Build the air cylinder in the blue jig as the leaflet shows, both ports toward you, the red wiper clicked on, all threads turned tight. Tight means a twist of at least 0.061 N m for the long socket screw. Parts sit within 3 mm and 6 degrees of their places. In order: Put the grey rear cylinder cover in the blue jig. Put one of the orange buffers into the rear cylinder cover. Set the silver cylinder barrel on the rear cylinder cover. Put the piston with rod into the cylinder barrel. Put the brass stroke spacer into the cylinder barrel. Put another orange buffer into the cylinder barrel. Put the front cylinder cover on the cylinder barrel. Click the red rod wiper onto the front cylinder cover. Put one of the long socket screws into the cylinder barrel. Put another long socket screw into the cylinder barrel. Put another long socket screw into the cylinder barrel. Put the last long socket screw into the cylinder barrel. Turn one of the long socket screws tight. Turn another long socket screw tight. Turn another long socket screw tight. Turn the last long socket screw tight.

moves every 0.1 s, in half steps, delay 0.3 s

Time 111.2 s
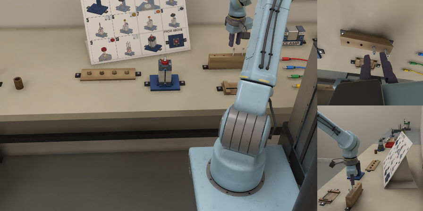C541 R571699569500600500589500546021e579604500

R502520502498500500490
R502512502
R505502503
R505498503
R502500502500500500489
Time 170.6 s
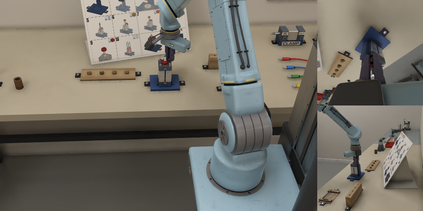C541 R511700547501600500572500430007e539595492

R497500503500432500500
R495500503498390500500
R492500500500382500500
R494500499500382500500
R497500497500398500487e532504513
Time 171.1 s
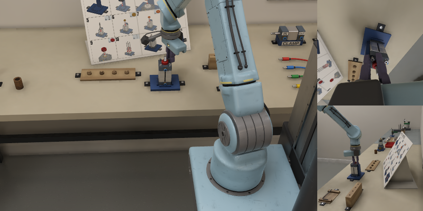C541 R511700547501600500559500419013e536594491

R502500500500482500500
R504500501500570500500
R504498501500612500500
R506498501500616500500e472496486
R506498499500618500500
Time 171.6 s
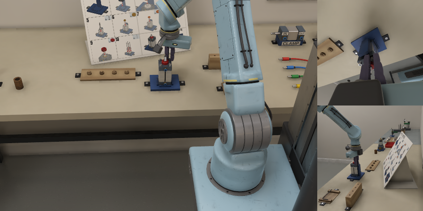C541 R510700547501600500591499458007e541595493

R504498499500600500510
R500498500500520500505
R497500503500430500500
R495502503500390500500e535506519
R492500500500384500500
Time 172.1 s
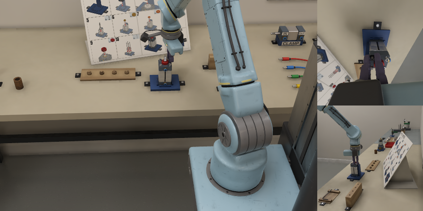C541 R511700547501600500528500404014e534594490

R495500497500382500500
R497500497500398500488
R500500500500480500500
R502500502500568500500e484498493
R504500501500610500500
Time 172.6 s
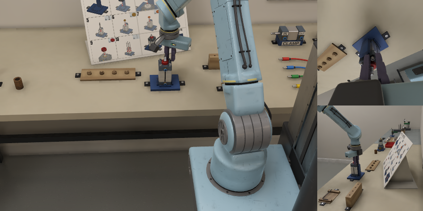C541 R510700547500600500598500479008e543595494

R506500501500618500500
R506500499500616500500e470496486
R504500499500602500510
R500500500500518500505
R495500503500432500500
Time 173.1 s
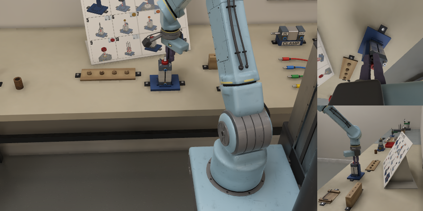C541 R511700547501600500545500411007e536594491

R497500503500392500500
R494500501500382500500e537506518
R493500497500382500500
R497500497500398500488
R500500498500480500500
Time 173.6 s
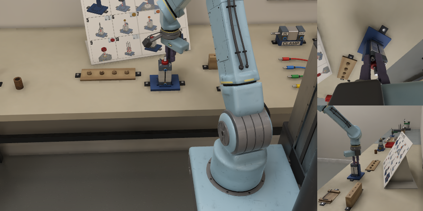C541 R510700547500600500576500434012e538595492

R504500501500570500500e484496491
R504500501500612500500
R506500501500618500500
R506500499500618500500
R503500497500610500500e475496487
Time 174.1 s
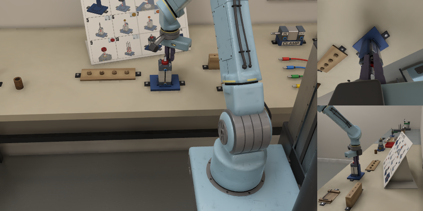C541 R510700547500600500579500439007e540595492

R502498500500568500500
R502500500498524500500
hold
R500498500500500500500
hold
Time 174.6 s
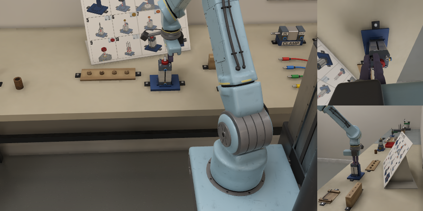C541 R511700547501600500517500402007e534594490

R500498500500492500510
R497500503500450500505
R495500503500406500500
R493500504500386500500
R494500501500384500500
R495500497500384500500e536504514
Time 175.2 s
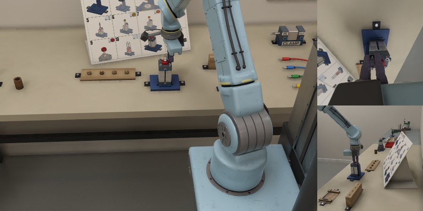C541 R511700547501600500541499409012e536595491

R497500497500398500488
R502500498500482500500
R502500500500568500500
R504500501500610500500e472496486
R504500499500618500500
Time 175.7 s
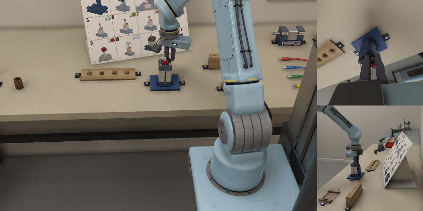C541 R510700547500600500598500479007e543596494

R506500499500616500500
R503500497500600500510
R498500500500520500506e498500500
R495500503500432500500
R497500505500390500500
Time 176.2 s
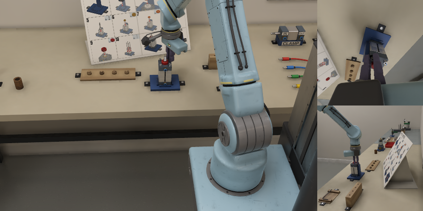C541 R511700547501600500546499411007e536594491

R494500501500380500500
R493500497500380500500e535506517
R497500497500398500487
R502500498500480500500
R502500500500568500500
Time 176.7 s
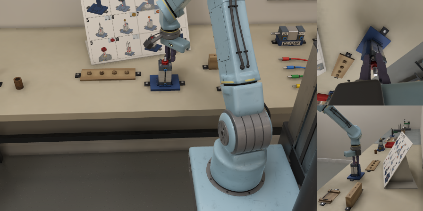C541 R510700547501600500582499443013e540595493

R504500501500610500500e473496488
R506500501500620500500
R506500499500618500500
R503500497500602500510
R498500500500516500505
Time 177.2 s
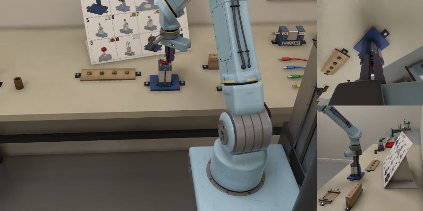C541 R511700547501600500572499431007e538595492

R495500503500430500500e523504513
R495500503500390500500
R496500501500382500500
R493500497500382500500
R497500497500400500488e532504513
